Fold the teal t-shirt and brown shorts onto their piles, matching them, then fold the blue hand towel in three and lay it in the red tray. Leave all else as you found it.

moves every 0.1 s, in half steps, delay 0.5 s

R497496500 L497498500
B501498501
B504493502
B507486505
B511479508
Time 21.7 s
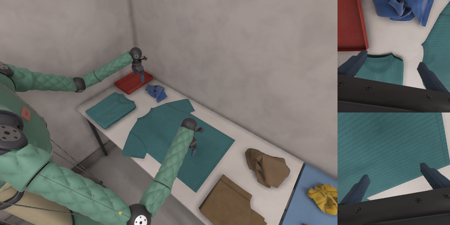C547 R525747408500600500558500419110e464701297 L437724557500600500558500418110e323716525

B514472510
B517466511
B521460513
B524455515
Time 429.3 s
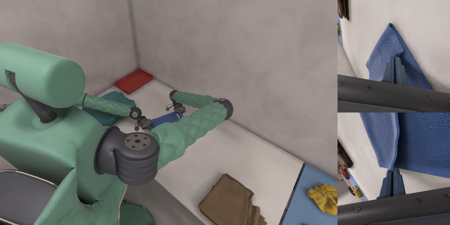C547 R525770476530573439468568566003e564667413 L475770449565566464445575538002e320692469

R499500501499500499500 L499500499497500500500
R499506501 L497504500496500499500
R497510503497500497500 L497510503497500497500
R499512504496500499500 L496512504497500497500
R497512506496500499500 L496514504496500499500
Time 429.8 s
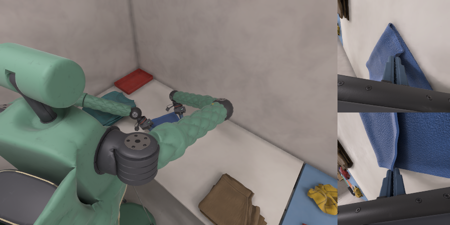C547 R525770476530573439468568566003e564667413 L475770449565566464445575538002e320692469

R499512504497500497500 L497512503496500499500
R499510504497500497500 L497508503497500497500
R499506501e472510520 L496504501
hold
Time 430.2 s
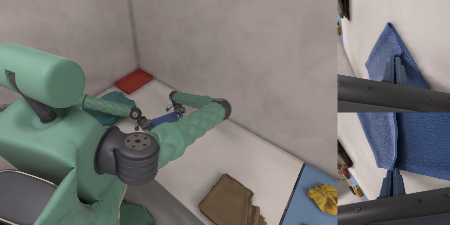C547 R525772477531572438468570564003e562669414 L475772450566565462446576537002e320694468

L500498497
hold
R501498499 L500498497
hold
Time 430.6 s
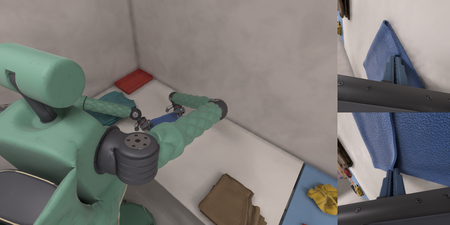C547 R525775479532570436469572563003e559671416 L474775451567563460447578535002e319697466

hold
hold
R499494496500500500506 L500496497500500500510
R500494494500500500512 L501494496500500500512
R501494496 L503494494e511500503
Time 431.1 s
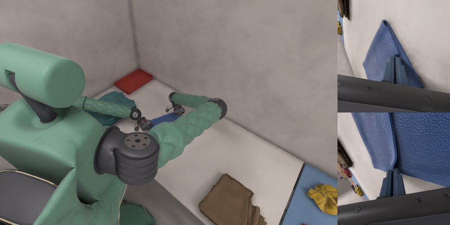C547 R525776479532570436469572563003e558671417 L474775451567563460447578535002e319697466

R501494496500500500517 L503494494500500500520
R501492496 L503494497
R500494494 L501494499
L500494497
R499496499 L499494499
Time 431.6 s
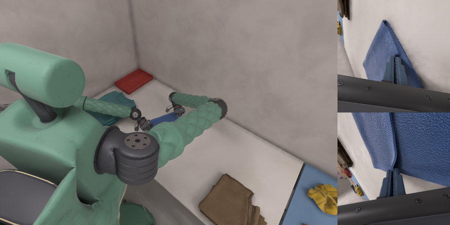C547 R525775478532570436469572563005e558670417 L474775451567563460447578535002e319697466

R494492509 L493492510
R488486521 L486488520
R481480534 L479482530
R477478541503500500500 L475478537503502503500
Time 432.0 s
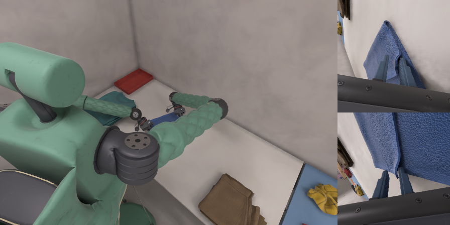C547 R526775478532570436469572563022e559670416 L475774451567563460447578534022e320696466

R477476539511500505500 L477478539511508508500
R481478534520500511500 L481480534521512512500e516452532
R486480531523500511500 L486478529524514515500
R486480529524500512500 L486478529526516517500
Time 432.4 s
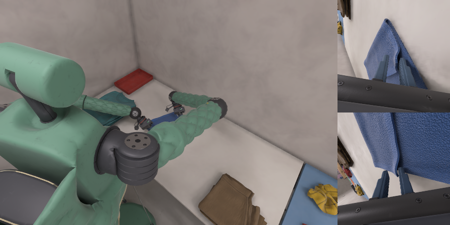C547 R525774480532570436469572563022e557670418 L474773453567563460447578534022e318695466

R488482527524500512500 L486482529527516518500
R485484527523500511500 L486486529526514517500
R484490529523500511500e503498497 L484490529524516518500
R481494529524500512505 L481494531524516518505
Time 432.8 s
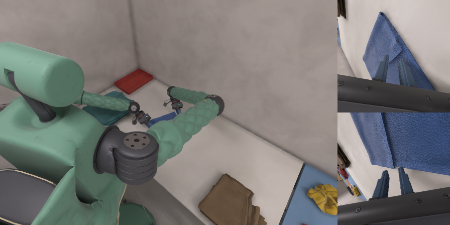C547 R520769489529576441467565568022e556668420 L469769462561569462445572543022e317688470

R479498530524500512500 L482498533524514515500
R479500530524500512509 L481500534526514517508
R479500530523500511500 L479502533526516517500
R476498530524500512504 L479500536526516517504e533468518
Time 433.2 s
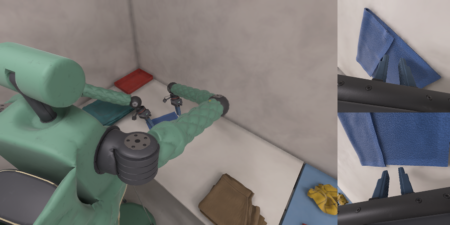C547 R517766496522587456462549578022e560665418 L466766469548583471444554562022e320677476

R475500529524500512500 L478502537526516517500
R478502526523500511500 L481502534524514515500
R482502522519500507500 L483500526519510512500
R488500516513500507500 L488500519513508510500
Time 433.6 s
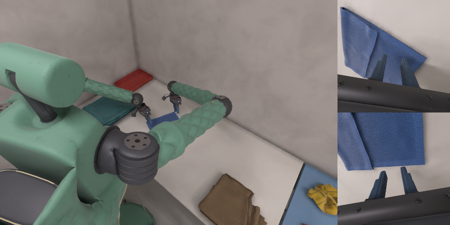C547 R513766503514595472458531585031e563665415 L462766476535592483446535577030e325669480

R492496509507500504500e489506509
L497498500
L497498497
hold
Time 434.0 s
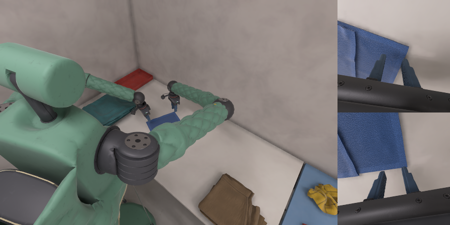C547 R508767510505599489456512589035e565667412 L458767485522597498453513587034e329662484

hold
hold
L499498496
hold
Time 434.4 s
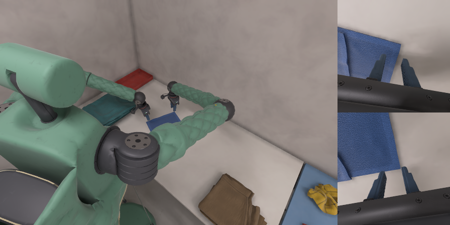C547 R506767512502600495456505590035e566667412 L456767487518598503456506590034e331660484

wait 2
R499506499 L500508497500500503500
R499518499 L501518496499500507500
R499528499 L501528496496500510500
R500534500 L500534497496500510500
R499538499 L499536496494502509500
R497536497 L499534499497500506500
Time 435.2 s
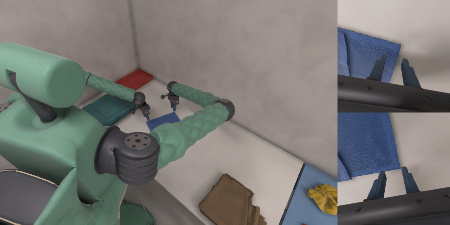C547 R506767512502600495456505590035e566667412 L456767487518598503456506590034e331660484

R497528497 L499528499499500504500
R497516497 L499518496
R499506499
R499500499 L497500497
